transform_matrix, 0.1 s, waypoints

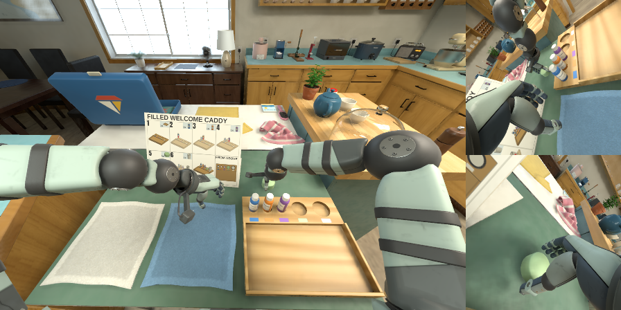R 567 -150 833, -1 -1 -100, 97 -26 -1, 74, tips 13 -4 104, 18 82 106, 3 83 105, -11 83 102. L 399 65 952, 0 0 -100, -66 75 0, 47, tips 13 -9 104, 17 -69 106, 3 -69 106, -11 -69 102. Base. Head 0 42. Camera 138 0 1373, 74 0 -67, 0 -100 0
right matrix: 0.256 0.967 -0.009 0.567 0.967 -0.256 -0.010 -0.150 -0.012 -0.007 -1.000 0.833; gripper: 0.074; thumb: 0.013 -0.004 0.104; index: 0.018 0.082 0.106; middle: 0.003 0.083 0.105; ring: -0.011 0.083 0.102
left matrix: -0.752 -0.659 -0.004 0.399 -0.659 0.752 -0.002 0.065 0.005 0.001 -1.000 0.952; gripper: 0.047; thumb: 0.013 -0.009 0.104; index: 0.017 -0.069 0.106; middle: 0.003 -0.069 0.106; ring: -0.011 -0.069 0.102
base: 0.000 0.000 0.000
head: 0.000 0.734

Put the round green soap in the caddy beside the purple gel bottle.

right matrix: 0.254 0.967 -0.005 0.567 0.967 -0.254 -0.010 -0.150 -0.011 -0.003 -1.000 0.833; gripper: 0.070; thumb: 0.013 0.000 0.104; index: 0.018 0.080 0.106; middle: 0.003 0.079 0.105; ring: -0.011 0.081 0.102
left matrix: -0.746 -0.665 -0.005 0.398 -0.665 0.746 -0.002 0.065 0.005 0.002 -1.000 0.952; index: 0.018 -0.069 0.106
head: 0.002 0.733
